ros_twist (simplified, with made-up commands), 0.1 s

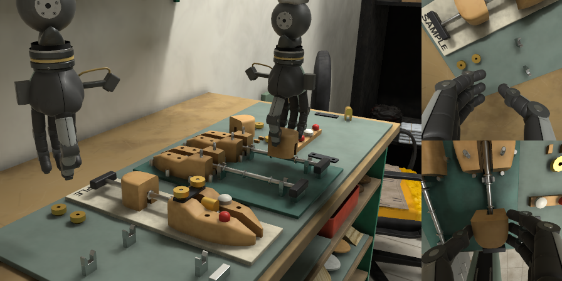R 431 -88 993, 0 0 -100, 1 -100 0, 52, tips 0 -37 145, 23 32 147, 0 32 146, -23 28 146. L 596 350 1039, 0 0 -100, -88 47 0, 20, tips 0 19 145, 23 -18 147, 0 -18 147, -23 -18 147. Base. Camera 52 790 1320, 51 -79 -34, -84 -54 1

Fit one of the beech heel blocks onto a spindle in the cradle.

right_twist: {linear: {x: -0.001, y: 0.001, z: -0.028}, angular: {x: 0.00, y: 0.00, z: 0.00}}
right_gripper: {position: 0.037}
right_thumb: {thumb_x: 0.000, thumb_y: 0.000, thumb_z: 0.000}
right_index: {index_x: 0.000, index_y: 0.000, index_z: 0.000}
right_middle: {middle_x: 0.000, middle_y: 0.000, middle_z: 0.000}
right_ring: {ring_x: 0.000, ring_y: 0.000, ring_z: 0.000}
left_twist: {linear: {x: 0.000, y: 0.000, z: 0.000}, angular: {x: 0.00, y: 0.00, z: 0.00}}
left_gripper: {position: 0.019}
left_thumb: {thumb_x: 0.000, thumb_y: 0.000, thumb_z: 0.000}
left_index: {index_x: 0.000, index_y: 0.000, index_z: 0.000}
left_middle: {middle_x: 0.000, middle_y: 0.000, middle_z: 0.000}
left_ring: {ring_x: 0.000, ring_y: 0.000, ring_z: 0.000}
cmd_vel: {linear: {x: 0.000, y: 0.000}, angular: {z: 0.00}}
